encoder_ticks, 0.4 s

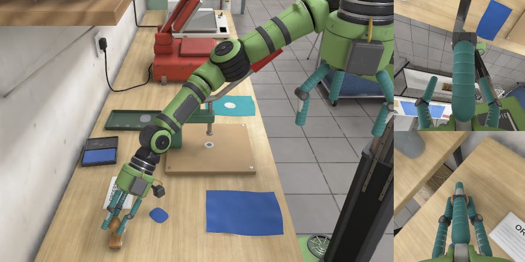R joints 56 36 -80 38 100 -16 -41, 696 -367 57, 72 11 -68, 36 -90 24, 29. L joints 113 9 -92 73 112 -98 65, 486 -6 431, 0 0 -100, 0 -100 0, 102. Torso joints 893. Camera 914 136 694, -58 -58 -58, -71 71 0
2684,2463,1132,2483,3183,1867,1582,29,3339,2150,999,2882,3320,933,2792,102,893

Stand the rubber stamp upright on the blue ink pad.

2744,2501,1063,2513,3127,1857,1722,0,3340,2150,1000,2881,3321,932,2792,102,892
